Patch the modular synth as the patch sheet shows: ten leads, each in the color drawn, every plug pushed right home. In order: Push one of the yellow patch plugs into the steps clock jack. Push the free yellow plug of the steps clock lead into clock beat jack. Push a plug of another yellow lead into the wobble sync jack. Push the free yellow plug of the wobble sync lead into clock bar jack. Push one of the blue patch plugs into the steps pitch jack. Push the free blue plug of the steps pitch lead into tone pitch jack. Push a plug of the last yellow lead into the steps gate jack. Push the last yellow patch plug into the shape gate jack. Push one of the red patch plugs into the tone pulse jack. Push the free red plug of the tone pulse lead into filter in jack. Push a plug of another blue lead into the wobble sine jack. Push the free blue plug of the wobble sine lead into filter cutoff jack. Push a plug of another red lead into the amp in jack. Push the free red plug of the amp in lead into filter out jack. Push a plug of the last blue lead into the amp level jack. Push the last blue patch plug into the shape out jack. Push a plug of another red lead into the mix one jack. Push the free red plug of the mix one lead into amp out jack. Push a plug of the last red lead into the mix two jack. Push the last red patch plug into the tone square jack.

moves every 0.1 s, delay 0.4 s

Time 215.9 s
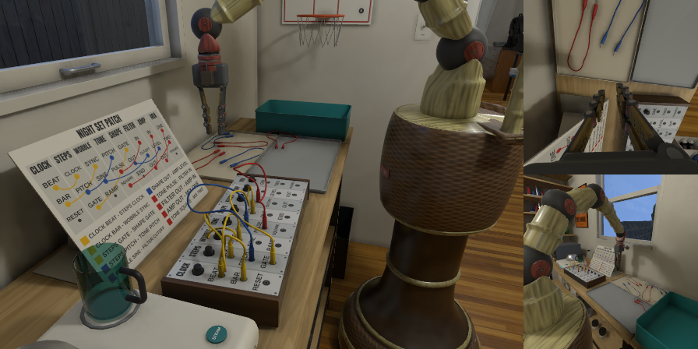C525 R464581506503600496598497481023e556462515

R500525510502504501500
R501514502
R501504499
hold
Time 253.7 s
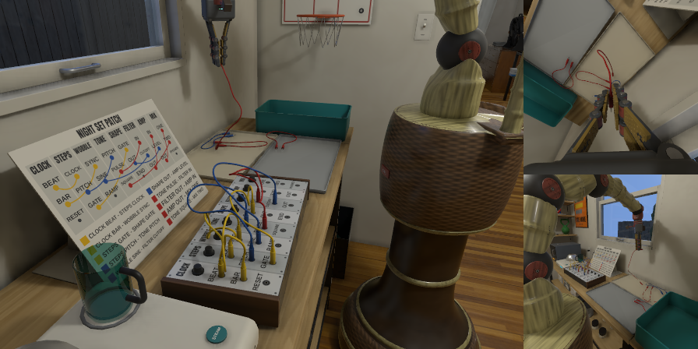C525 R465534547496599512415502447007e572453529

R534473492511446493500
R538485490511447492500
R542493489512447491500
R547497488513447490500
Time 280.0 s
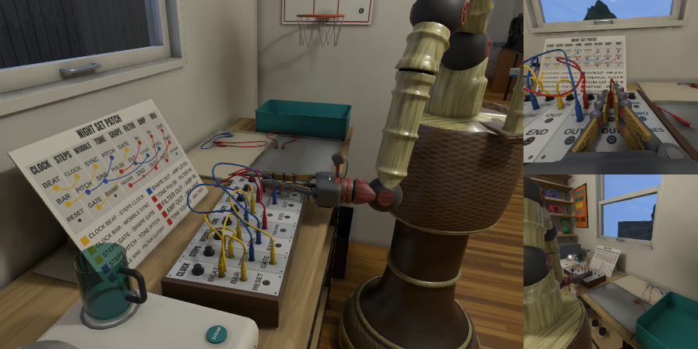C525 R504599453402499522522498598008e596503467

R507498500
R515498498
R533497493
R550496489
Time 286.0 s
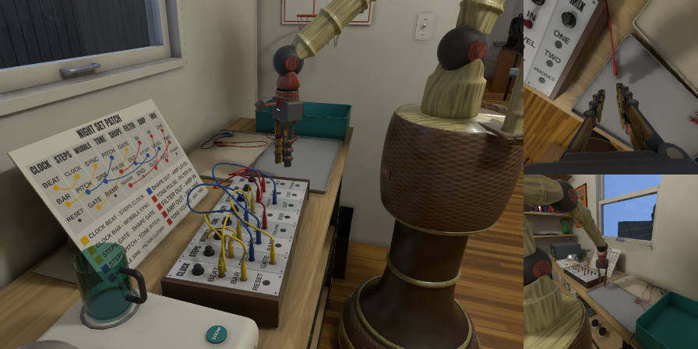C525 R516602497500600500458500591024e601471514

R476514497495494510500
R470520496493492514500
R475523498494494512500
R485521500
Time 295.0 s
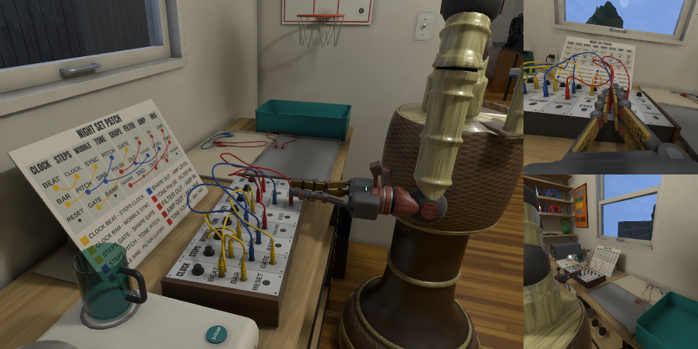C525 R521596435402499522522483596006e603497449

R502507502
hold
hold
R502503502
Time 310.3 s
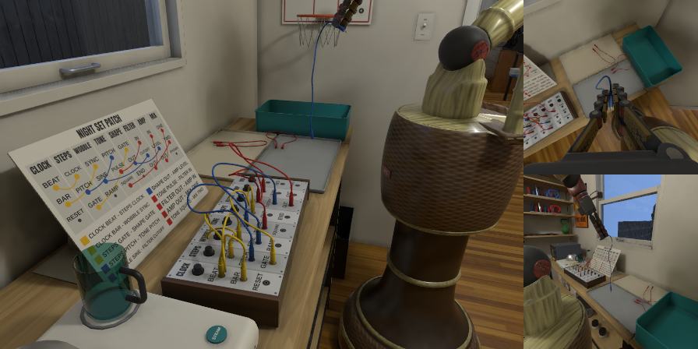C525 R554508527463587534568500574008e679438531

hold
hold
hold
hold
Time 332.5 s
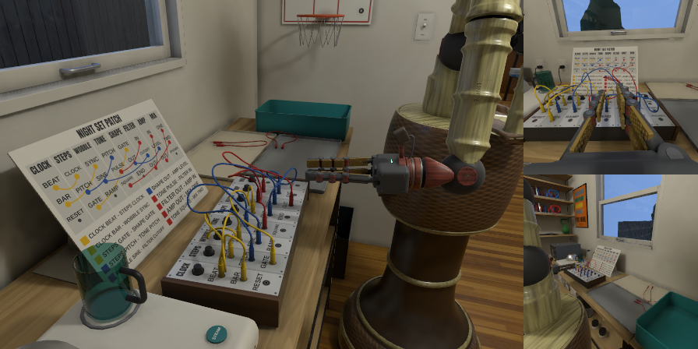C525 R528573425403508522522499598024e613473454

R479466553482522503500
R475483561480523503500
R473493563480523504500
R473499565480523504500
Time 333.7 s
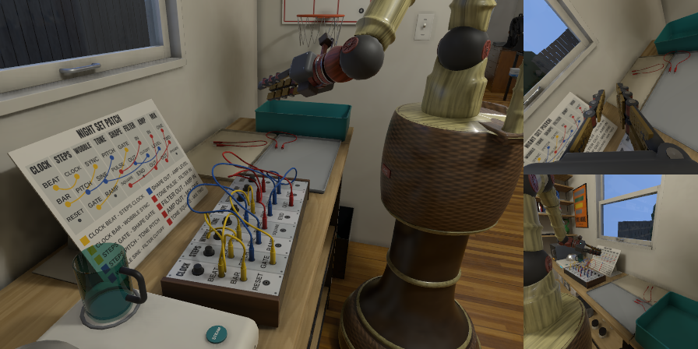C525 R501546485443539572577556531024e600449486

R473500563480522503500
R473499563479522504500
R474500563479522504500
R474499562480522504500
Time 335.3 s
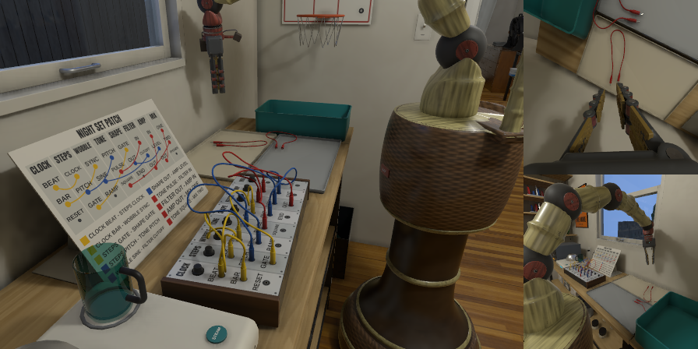C525 R458569573502599513513512402024e556469542

R498538498
R499522498
R502512498500500501500
R502504498
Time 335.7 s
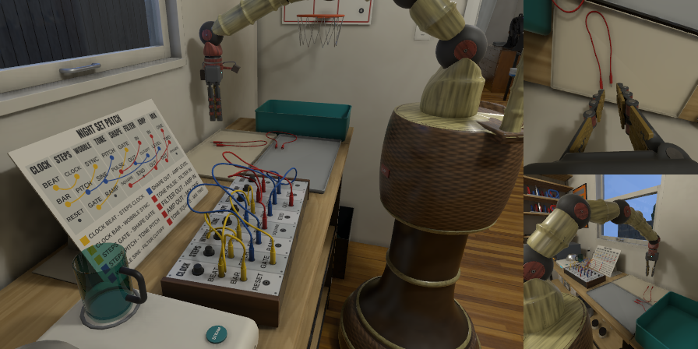C525 R455594573501600500498500400024e549484548

hold
hold
hold
hold
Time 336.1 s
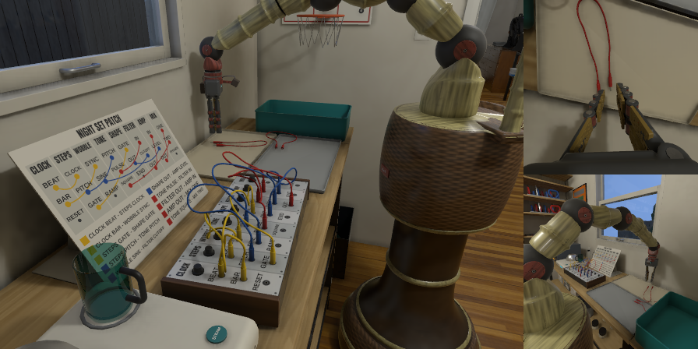C525 R455601573500600499498499400024e548488548

hold
R502498498
R502498497
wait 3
R508506500
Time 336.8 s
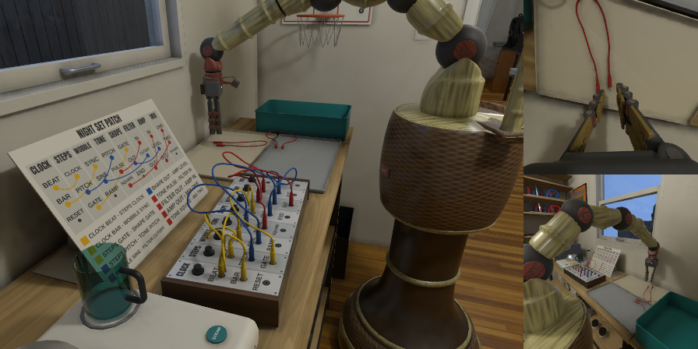C525 R455602573500600499498499400024e548488548

R514516501501499500500
R517528501
R514531501
R510526500
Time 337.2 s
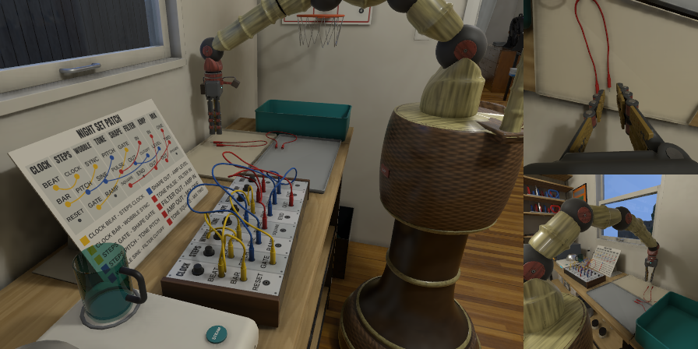C525 R455602572500600499498499400024e548488548

R504514499500499501500
Re499517498
hold
hold
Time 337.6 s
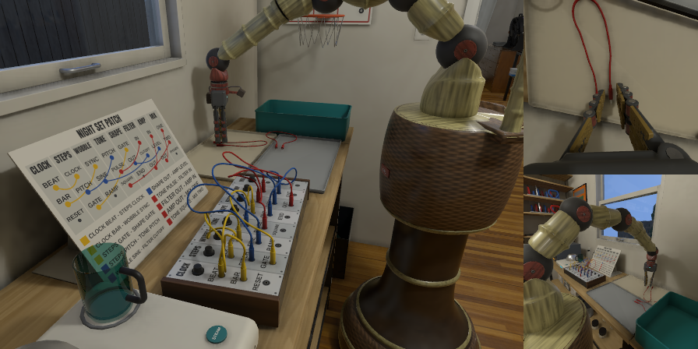C525 R460612573500600500499500400024e549490549

R501500499500500500476
hold
hold
hold
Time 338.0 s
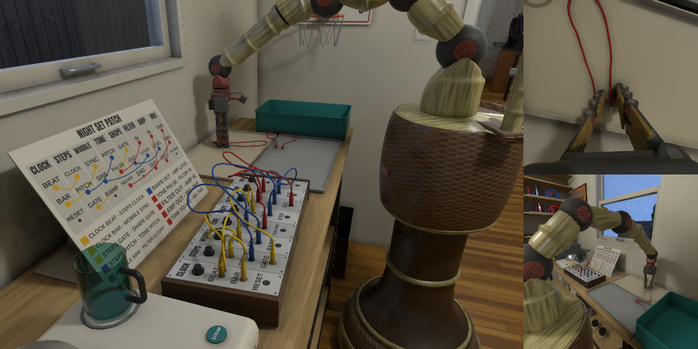C525 R461616573500600500500500400024e549492549

hold
hold
hold
hold
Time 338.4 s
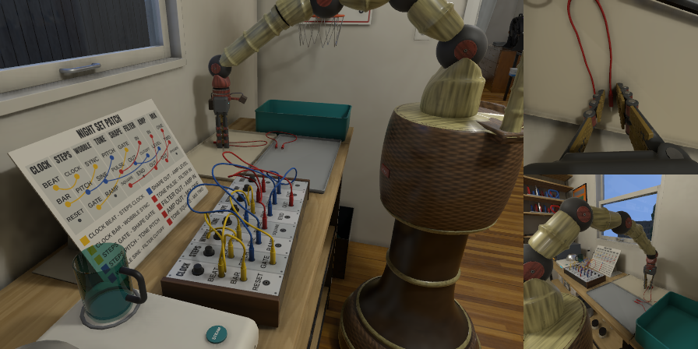C525 R461616573500600500500500400023e549493549

hold
hold
hold
hold
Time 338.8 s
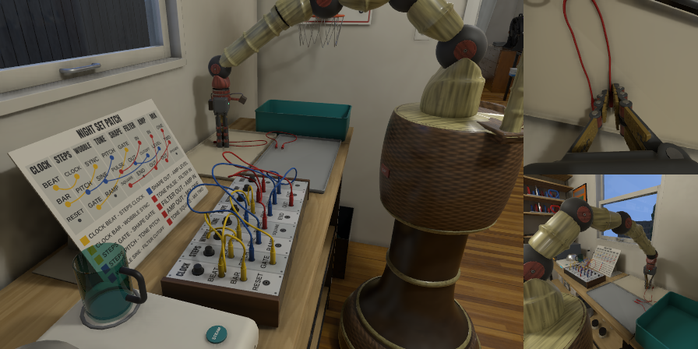C525 R461616573500600500500500400008e549493549

R501489499
R501477499
R501455499
R502439499
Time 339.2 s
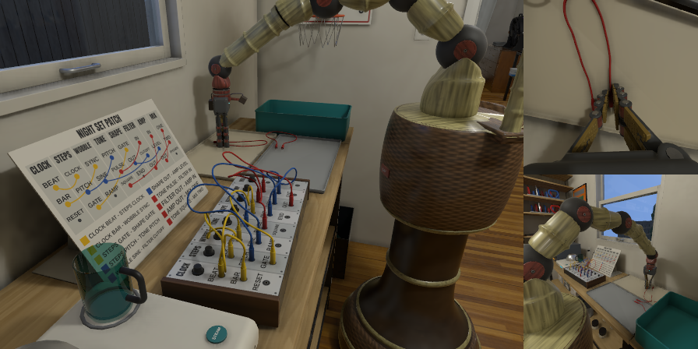C525 R461616573500600500500500400008e549493549

R502428499501498500500
R503428499501496499500
R503428498502492498500
R504428498503489497500
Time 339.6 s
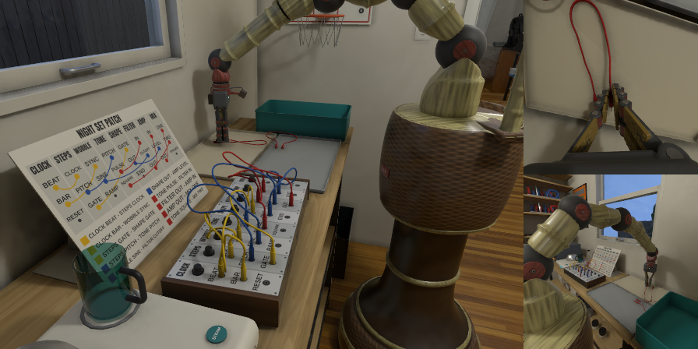C525 R461608573500600500500500400008e551487548

R505429498504486497500
R506428498505483498500
R508428498505480497500
R509428496506478497500
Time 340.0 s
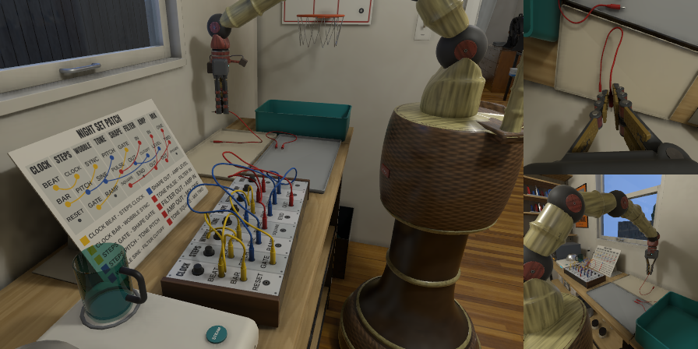C525 R462580573499600502506502400008e557471546

R510429496507475496500
R512430495508472496500
R517434494508470496500
R523439491509469496500
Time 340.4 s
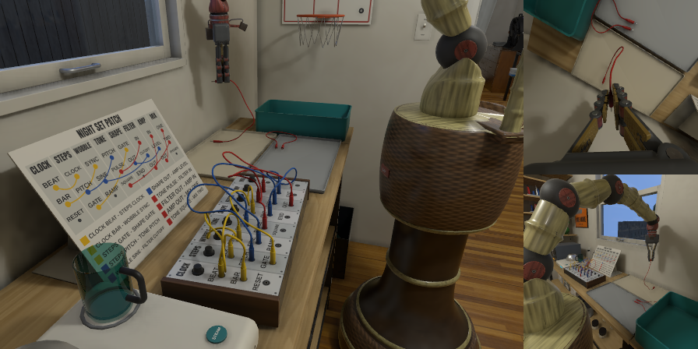C525 R464551572501600508529508404008e564459542

R530451489509469496500
R535463487509469496500
R539479485508469496500
R542488484508469496500
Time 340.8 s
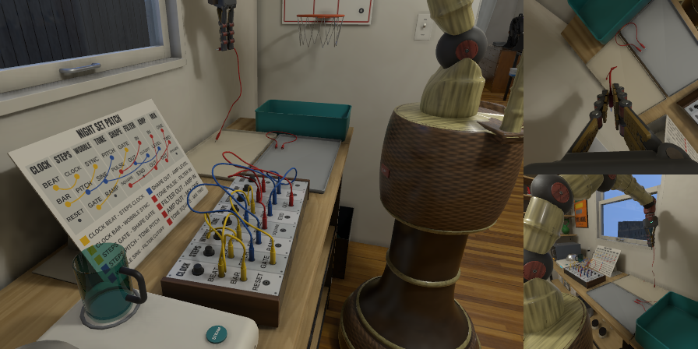C525 R469521570499598520567515427008e576444535

R547496482508469496500
R552497481508469496500
R558498478508469496500
R562497477508469496500
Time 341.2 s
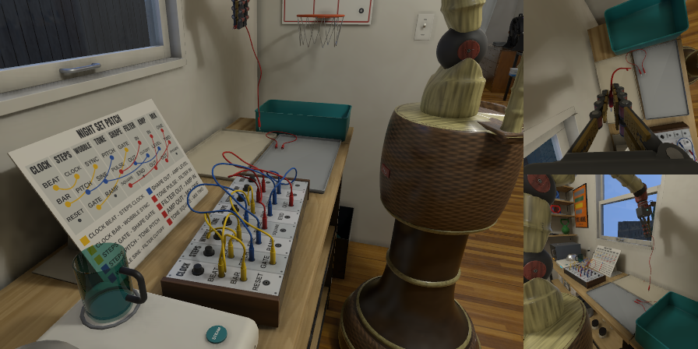C525 R482509566493595530590519460008e591434530

R564498476508470495500
R564498476507471495500
R563499476506474496500
R561499478505478496500
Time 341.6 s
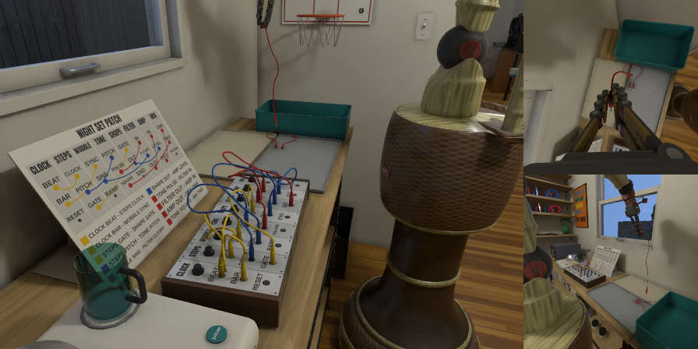C525 R502508559482592536598517506008e618425524

R554499481505482496500
R546498484504484497500
R538499486503486497500
R533498488502489497500
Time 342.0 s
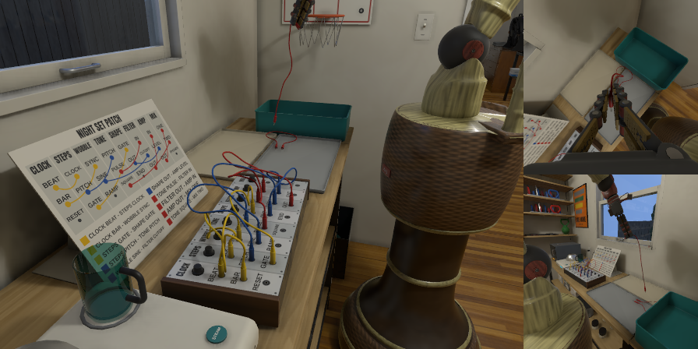C525 R529508549471588537588509547008e651423521

R529498490501492498500
R525498491500495499500
R518498494500498499500
R510498497
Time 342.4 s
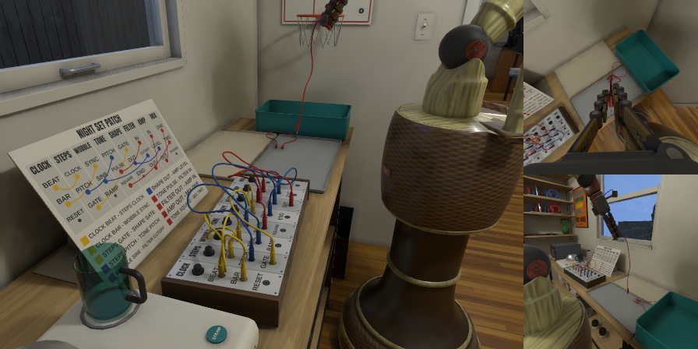C525 R551508542464586535572502569008e679429523

hold
R500499501
Re503512499
Re503513499
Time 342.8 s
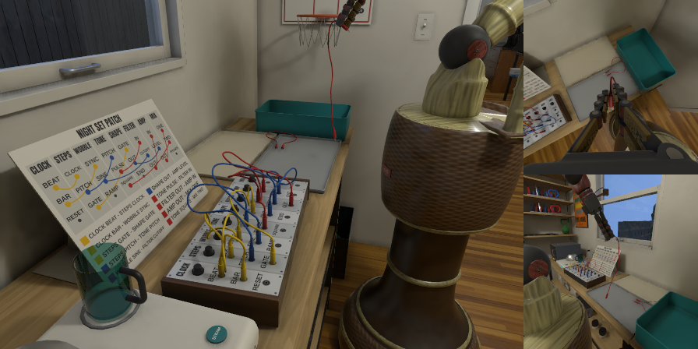C525 R560508538463586534567500574008e687432525

Re503511501
Re503510500
Re503508500
hold
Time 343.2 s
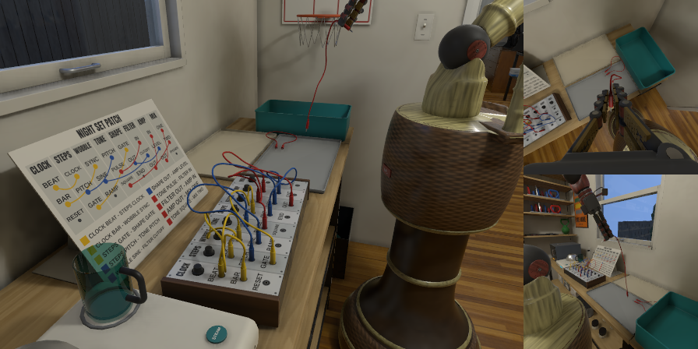C525 R560508538464587534568500574008e688433526

hold
hold
hold
hold
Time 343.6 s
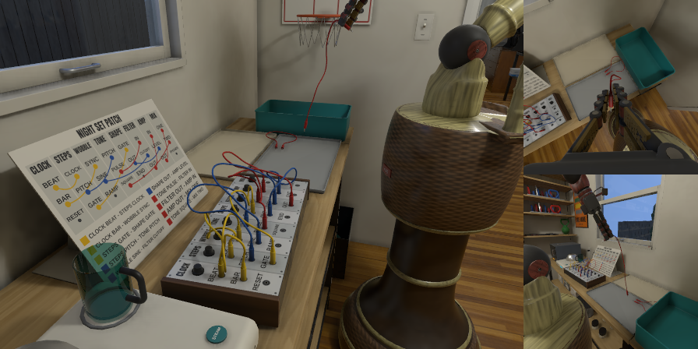C525 R560508538463587534568500574008e688433526

hold
hold
hold
hold
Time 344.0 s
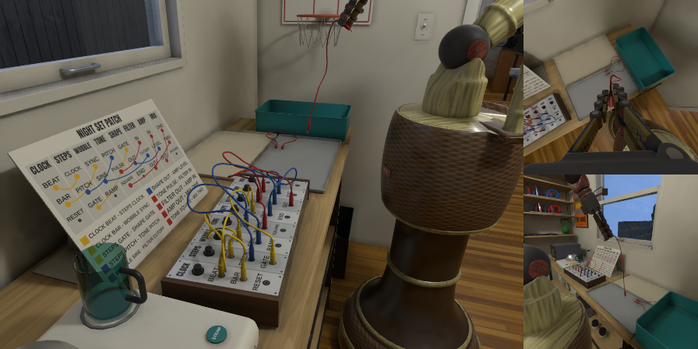C525 R560508538463587534568500574008e688433526

hold
hold
hold
hold
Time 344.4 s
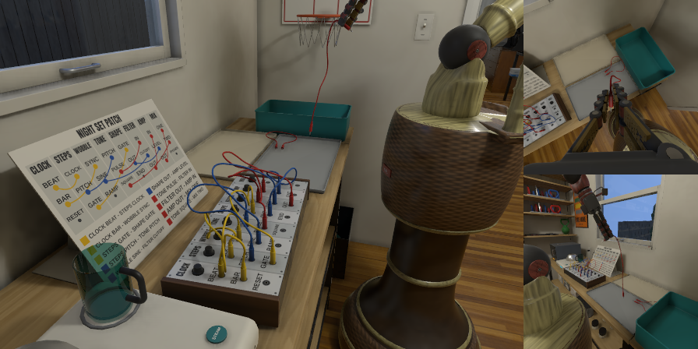C525 R560508538463587534568500574008e688433526

hold
hold
hold
hold
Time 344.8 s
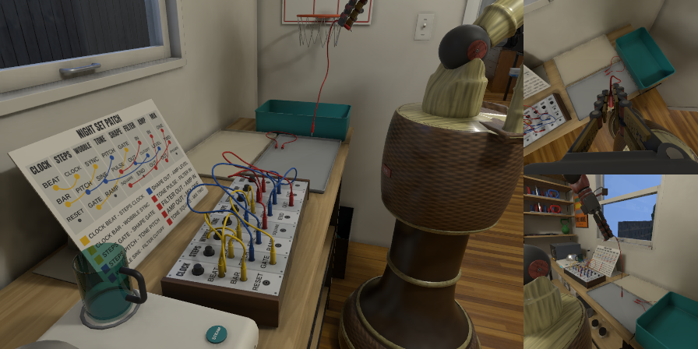C525 R560508538463587534568500574008e688433526

hold
hold
hold
hold
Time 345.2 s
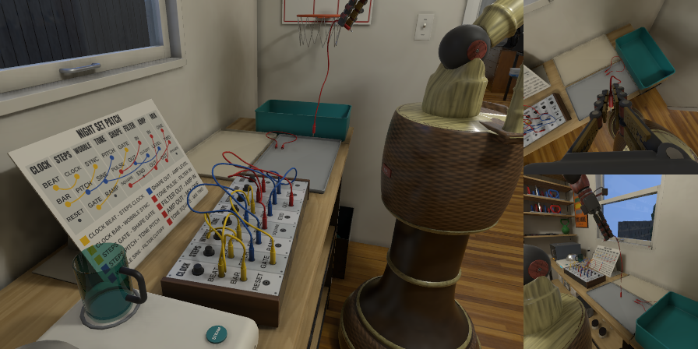C525 R560508538463587534568500574008e688433526

hold
hold
hold
hold
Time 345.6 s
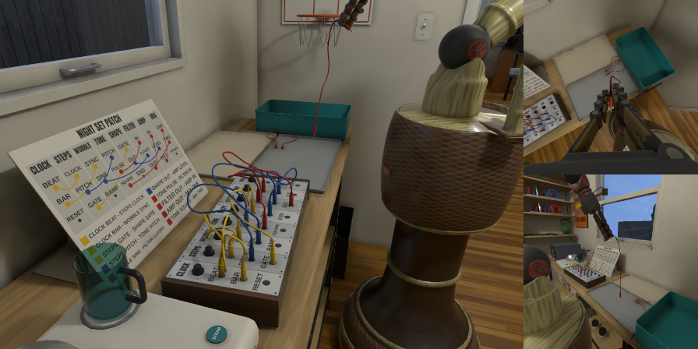C525 R560508538463587534568500574008e688433526

hold
hold
hold
hold
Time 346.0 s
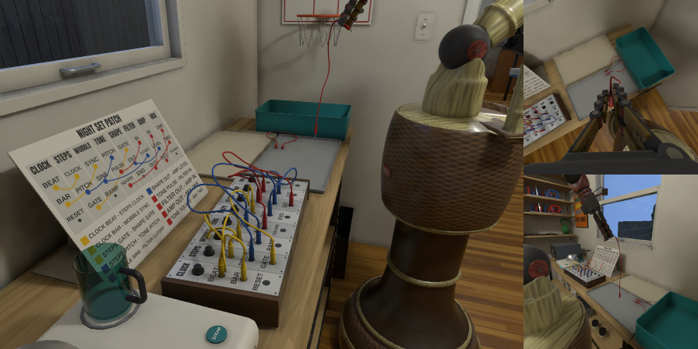C525 R560508538463587534568500574008e688433526

hold
hold
hold
hold
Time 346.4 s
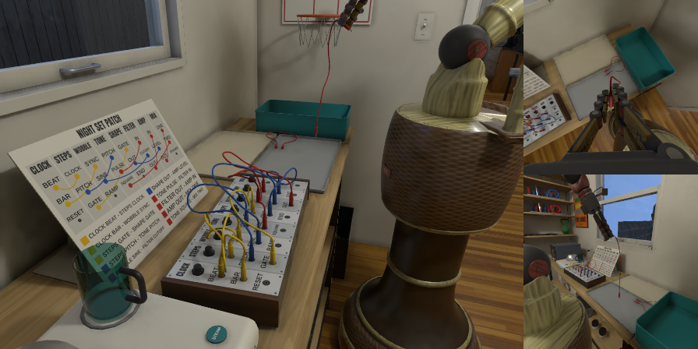C525 R560508538463587534568500574008e688433526

hold
hold
hold
hold
